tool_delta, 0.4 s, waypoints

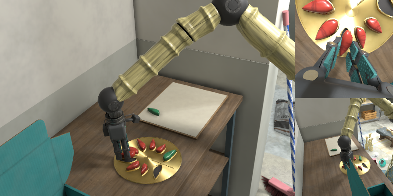R -137 841 960, 7 100 1, 8 0 -100, 23. Camera 896, -3 54 84, 100 6 0

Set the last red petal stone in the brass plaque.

R502497515499500501490
